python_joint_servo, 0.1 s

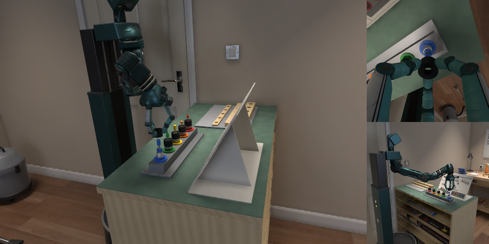R joints 56 70 53 44 -113 113, 460 -437 1017, 0 0 -100, -85 -53 0, 27, tips 0 -21 152, 19 11 151, -19 11 152. Torso joints 590. Base. Camera 905 -1141 1332, -41 85 -33, 91 42 -7
arm.servo_j([0.976, 1.214, 0.920, 0.770, -1.975, 1.975])
arm.gripper.move(0.027)
arm.move_thumb(0.000, -0.021, 0.152)
arm.move_index(0.019, 0.011, 0.151)
arm.move_middle(-0.019, 0.011, 0.152)
torso.move(0.590)
base.move(0.000, 0.000, 0.000)

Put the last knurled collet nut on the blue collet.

arm.servo_j([0.976, 1.185, 0.933, 0.765, -1.963, 1.963])
arm.gripper.move(0.012)
arm.move_thumb(0.000, 0.006, 0.136)
arm.move_index(-0.014, -0.006, 0.128)
arm.move_middle(0.014, -0.010, 0.128)
